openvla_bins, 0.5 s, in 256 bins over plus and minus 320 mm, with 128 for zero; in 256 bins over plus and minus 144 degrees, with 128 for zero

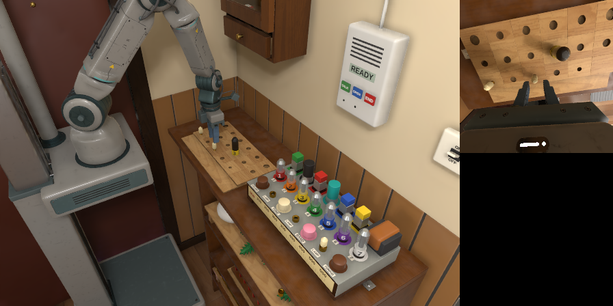R -57 -58 1240, 5 79 61, 41 54 -74, 28. Base. Camera 776, -5 -79 -61

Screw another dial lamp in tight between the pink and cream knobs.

127 129 131 128 126 126 66 128 128 128
